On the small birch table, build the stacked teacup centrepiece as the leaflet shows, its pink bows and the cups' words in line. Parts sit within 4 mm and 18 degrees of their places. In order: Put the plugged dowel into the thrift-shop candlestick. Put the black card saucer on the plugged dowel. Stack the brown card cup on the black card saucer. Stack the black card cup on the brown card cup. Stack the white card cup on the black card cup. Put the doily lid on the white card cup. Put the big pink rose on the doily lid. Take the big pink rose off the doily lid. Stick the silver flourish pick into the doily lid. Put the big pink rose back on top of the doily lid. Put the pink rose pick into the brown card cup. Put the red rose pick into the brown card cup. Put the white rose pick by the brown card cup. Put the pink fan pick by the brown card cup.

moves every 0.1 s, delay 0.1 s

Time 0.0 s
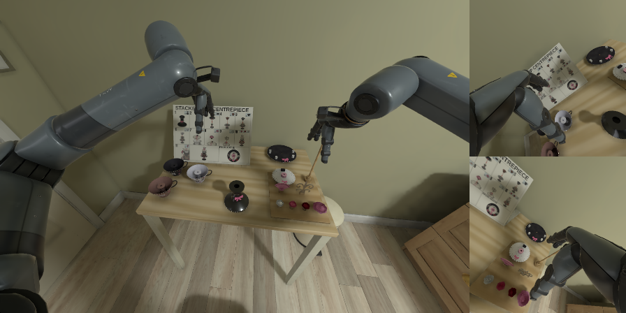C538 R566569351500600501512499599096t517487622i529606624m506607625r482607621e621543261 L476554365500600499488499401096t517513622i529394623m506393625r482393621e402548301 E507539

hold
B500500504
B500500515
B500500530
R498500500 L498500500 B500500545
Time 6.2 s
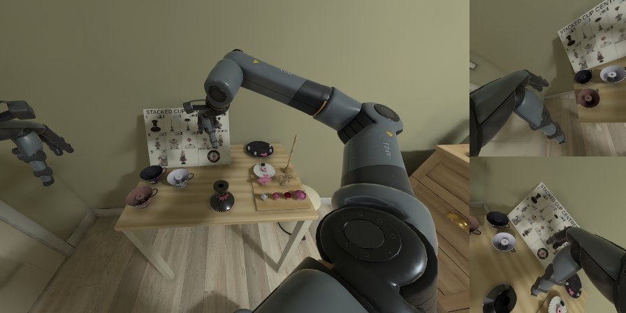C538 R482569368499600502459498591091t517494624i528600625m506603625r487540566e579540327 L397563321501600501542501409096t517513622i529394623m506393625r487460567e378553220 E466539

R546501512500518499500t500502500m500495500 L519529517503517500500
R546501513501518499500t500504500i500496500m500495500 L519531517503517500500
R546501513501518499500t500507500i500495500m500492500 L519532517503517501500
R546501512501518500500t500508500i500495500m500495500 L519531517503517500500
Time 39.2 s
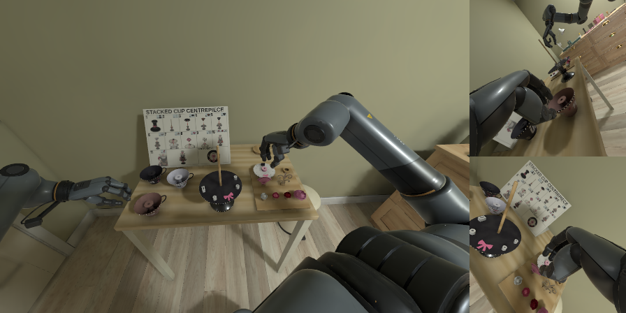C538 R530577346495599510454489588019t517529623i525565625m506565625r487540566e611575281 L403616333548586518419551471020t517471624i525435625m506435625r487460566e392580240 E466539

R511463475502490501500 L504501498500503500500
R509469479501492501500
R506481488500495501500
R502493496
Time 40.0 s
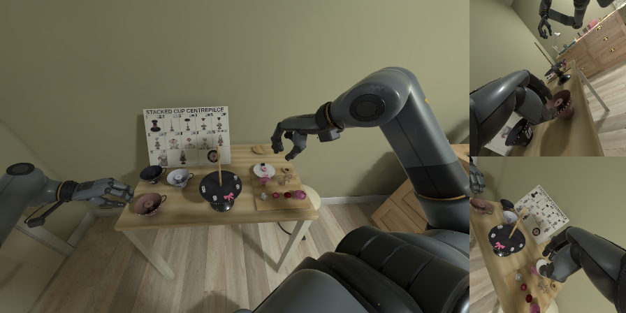C538 R534564337492599511444486582019t517529623i525565625m506565625r487540566e610577281 L404617333549586516419551473020t517471624i525435625m506435625r487460566e393580241 E466539

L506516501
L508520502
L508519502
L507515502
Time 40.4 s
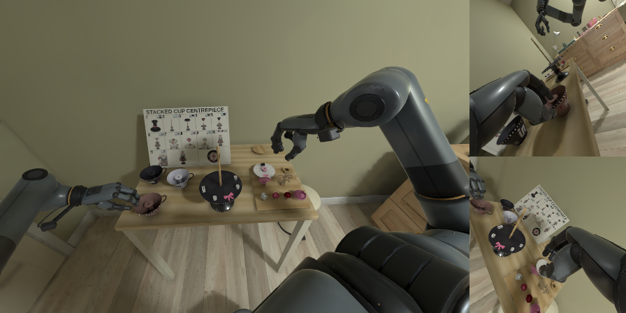C538 R534564337492599511444486582019t517529623i525565625m506565625r487540566e610577281 L407624334549586516419551473020t517471624i525435625m506435625r487460566e395583242 E466539

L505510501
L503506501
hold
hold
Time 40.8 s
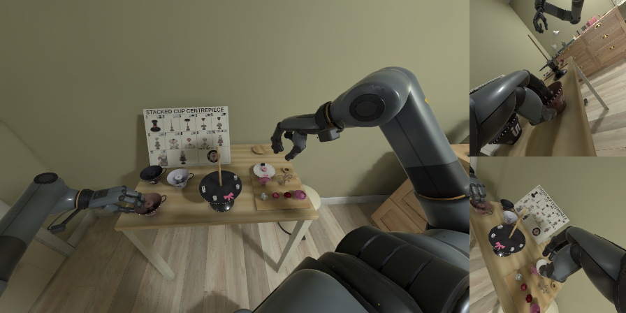C538 R534564337492599511444486582019t517529623i525565625m506565625r487540566e610577281 L409627334549586516419551473020t517471624i525435625m506435625r487460566e396584243 E466539

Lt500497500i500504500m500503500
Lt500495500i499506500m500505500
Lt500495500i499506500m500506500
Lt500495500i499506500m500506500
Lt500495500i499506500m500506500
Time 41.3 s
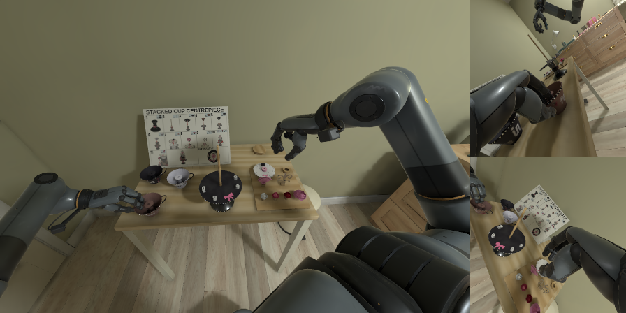C538 R534564337492599511444486582019t517529623i525565625m506565625r487540566e610577281 L409627334549586516419551473010t517466624i525441625m506440625r487460566e396584243 E466539

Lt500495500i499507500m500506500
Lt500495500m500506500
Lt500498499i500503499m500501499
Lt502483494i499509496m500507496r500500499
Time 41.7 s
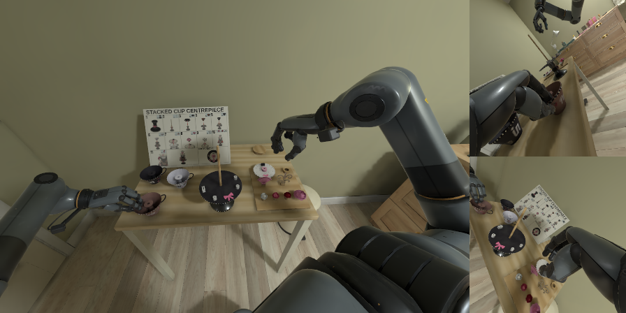C538 R534564337492599511444486582019t517529623i525565625m506565625r487540566e610577281 L409627334549586516419551473000t517463624i524446626m506446626r487460566e396584243 E466539

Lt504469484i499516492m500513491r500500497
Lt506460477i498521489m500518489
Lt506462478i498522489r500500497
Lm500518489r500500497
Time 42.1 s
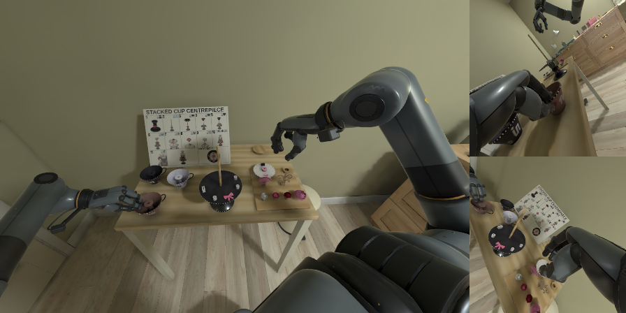C538 R534564337492599511444486582019t517529623i525565625m506565625r487540566e610577281 L409627334549586516419551473000t516460623i524447625m506447624r487460564e396584243 E466539

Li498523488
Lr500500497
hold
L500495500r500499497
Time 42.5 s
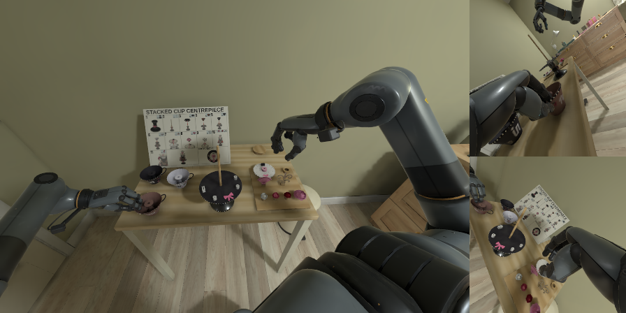C538 R534564337492599511444486582019t517529623i525565625m506565625r487540566e610577281 L409627334549586516419551473000t516460623i524447625m506447624r487460560e396584243 E466539

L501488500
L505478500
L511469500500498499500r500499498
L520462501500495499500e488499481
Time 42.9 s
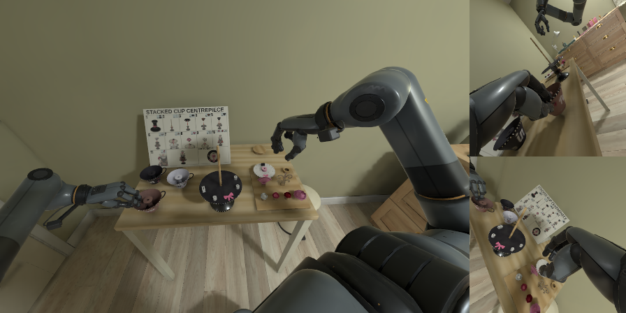C538 R534564337492599511444486582019t517529623i525565625m506565625r487540566e610577281 L411618334549586517419552472000t516460623i524447625m506447624r487458558e394584240 E466539

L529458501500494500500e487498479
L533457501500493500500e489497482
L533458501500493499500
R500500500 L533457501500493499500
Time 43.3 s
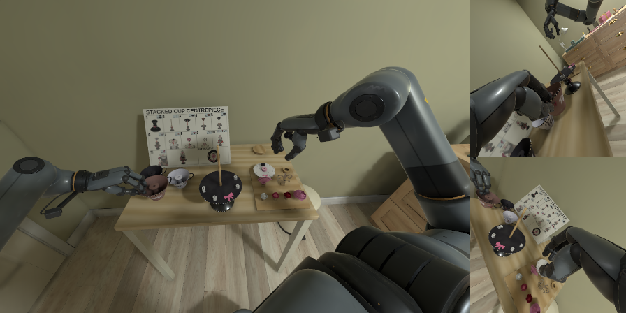C538 R534564337492599511444486582019t517529623i525565625m506565625r487540566e610577281 L425600335546586522422551463000t516460623i524447625m506447624r487458556e389583232 E466539

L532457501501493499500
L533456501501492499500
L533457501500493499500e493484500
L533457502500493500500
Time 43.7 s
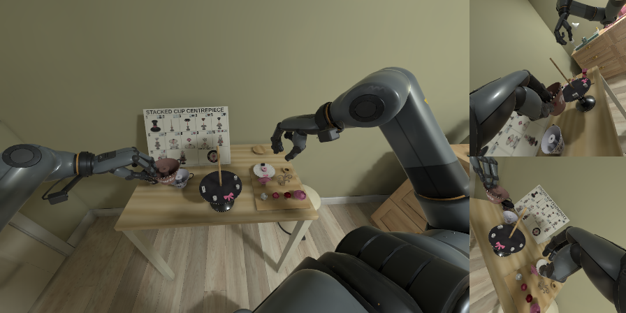C538 R534564337492599511444486582019t517529623i525565625m506565625r487540566e610577281 L439581336544586527427551455000t516460623i524447625m506447624r487458556e386577231 E466539

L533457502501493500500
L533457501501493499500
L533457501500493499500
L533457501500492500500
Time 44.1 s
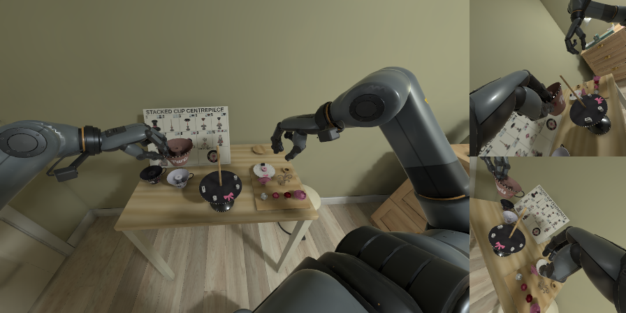C538 R534564337492599511444486582019t517529623i525565625m506565625r487540566e610577281 L453562337541586531432551447000t516460623i524447625m506447624r487458556e384568235 E466539

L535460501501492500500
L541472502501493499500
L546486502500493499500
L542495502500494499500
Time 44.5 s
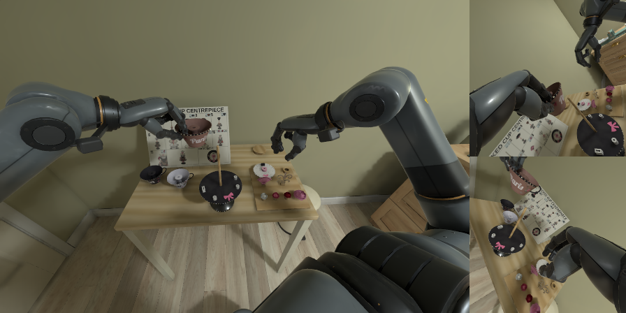C538 R534564337492599511444486582019t517529623i525565625m506565625r487540566e610577281 L470550338536586536439551440000t516460623i524447625m506447624r487458556e387559243 E466539

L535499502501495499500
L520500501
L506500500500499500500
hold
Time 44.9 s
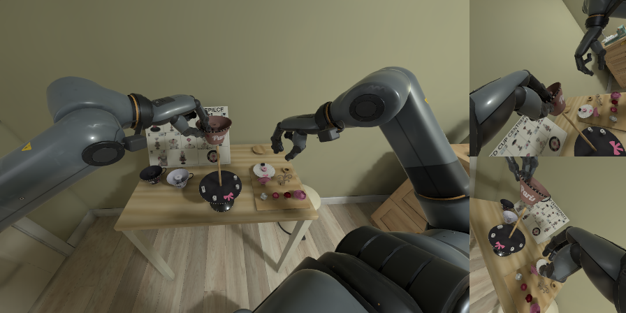C538 R534564337492599511444486582019t517529623i525565625m506565625r487540566e610577281 L480549338535586538442551437000t516460623i524447625m506447624r487458556e390558248 E466539

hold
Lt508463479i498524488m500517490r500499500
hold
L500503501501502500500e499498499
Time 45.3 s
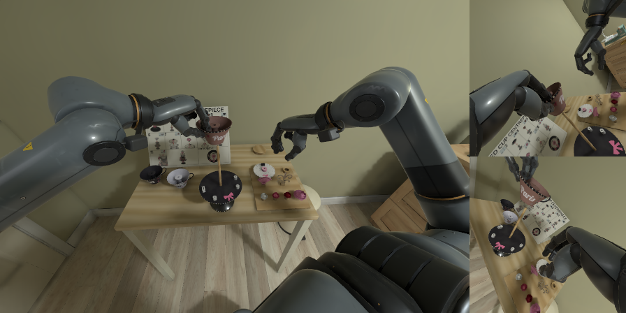C538 R534564337492599511444486582019t517529623i525565625m506565625r487540566e610577281 L480549338535586538442551437000t517460623i524446625m506447624r486457556e390558248 E466539

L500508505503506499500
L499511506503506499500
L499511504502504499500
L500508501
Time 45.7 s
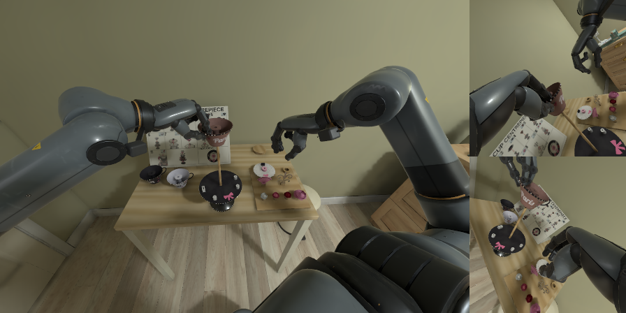C538 R534564337492599511444486582019t517529623i525565625m506565625r487540566e610577281 L480553340539584538438554443000t517460623i524447625m506447624r486457556e390560247 E466539

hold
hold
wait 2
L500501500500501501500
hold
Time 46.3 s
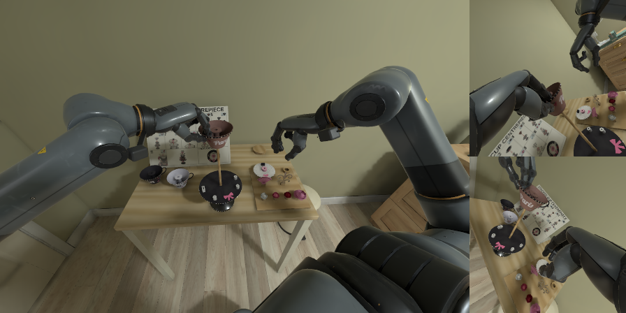C538 R534564337492599511444486582019t517529623i525565625m506565625r487540566e610577281 L480554340539584538438554444000t517460623i524447625m506447624r486457556e390561247 E466539

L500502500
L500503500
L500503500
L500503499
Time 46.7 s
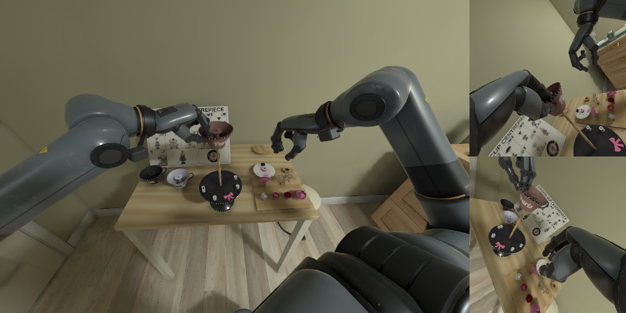C538 R534564337492599511444486582019t517529623i525565625m506565625r487540566e610577281 L480555340539584538437554444000t517460623i524447625m506447624r486457556e390561247 E466539

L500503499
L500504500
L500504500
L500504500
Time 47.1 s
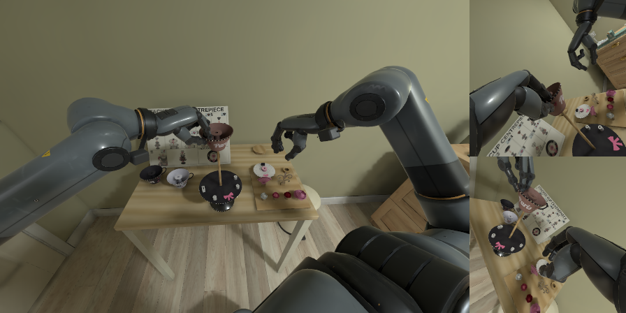C538 R534564337492599511444486582019t517529623i525565625m506565625r487540566e610577281 L480557340539584538437554444000t517460623i524446625m506447624r486457556e390562247 E466539

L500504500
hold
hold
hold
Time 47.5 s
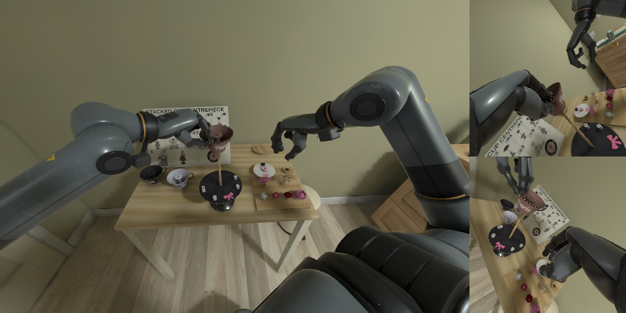C538 R534564337492599511444486582019t517529623i525565625m506565625r487540566e610577281 L480558340539584538437554444000t517460623i524446625m506447624r486457556e390563247 E466539

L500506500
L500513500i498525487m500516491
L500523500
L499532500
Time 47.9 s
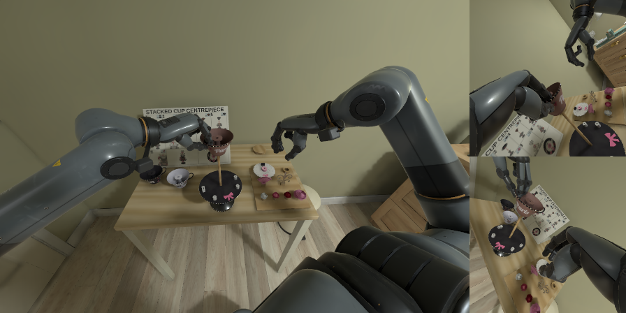C538 R534564337492599511444486582019t517529623i525565625m506565625r487540566e610577281 L480564340539584538437554444000t517460623i524447625m506447624r486457556e390566246 E466539

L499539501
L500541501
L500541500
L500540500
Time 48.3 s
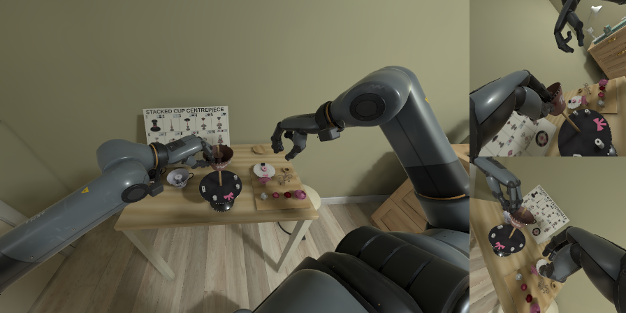C538 R534564337492599511444486582019t517529623i525565625m506565625r487540566e610577281 L480581340539584538437554444000t517460623i524447625m506447624r486457556e391575242 E466539

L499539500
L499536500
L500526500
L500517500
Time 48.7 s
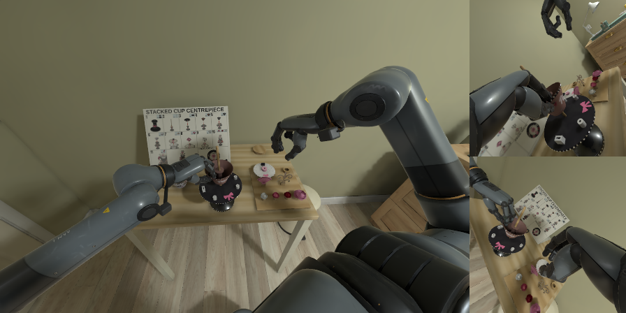C538 R534564337492599511444486582019t517529623i525565625m506565625r487540566e610577281 L480596341539584538437554444000t517460623i524447625m506447624r486457556e392582239 E466539

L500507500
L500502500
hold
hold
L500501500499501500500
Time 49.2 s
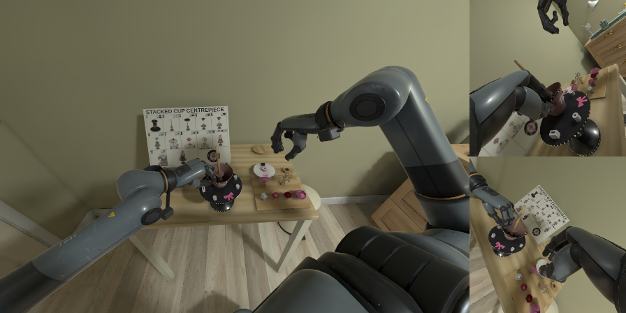C538 R534564337492599511444486582019t517529623i525565625m506565625r487540566e610577281 L480598341539584538437554444000t517460623i524447625m506447624r486457556e392583239 E466539

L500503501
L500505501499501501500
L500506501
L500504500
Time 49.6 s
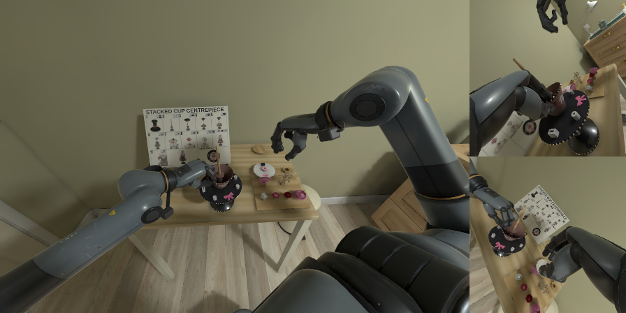C538 R534564337492599511444486582019t517529623i525565625m506565625r487540566e610577281 L480600341539585536436553445000t517460623i524447625m506447624r486457556e393582240 E466539

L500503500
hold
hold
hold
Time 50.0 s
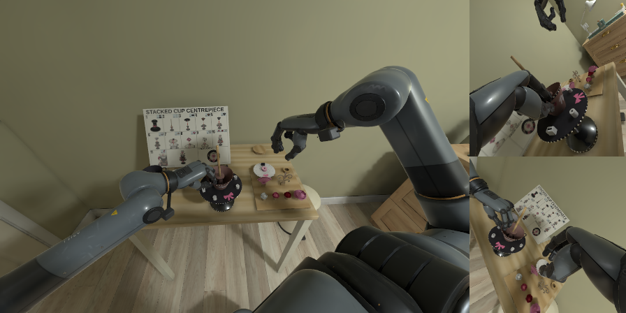C538 R534564337492599511444486582019t517529623i525565625m506565625r487540566e610577281 L480601341539585536436553445000t517460623i524447625m506447624r486457556e393583240 E466539

Lt504480492i499513494m500508496
Lt500499500i500501500m500501500
Lt500501500i500499500m500499500
Lt500501500i500498500m500498500
Lt500501499i500498499m500498499
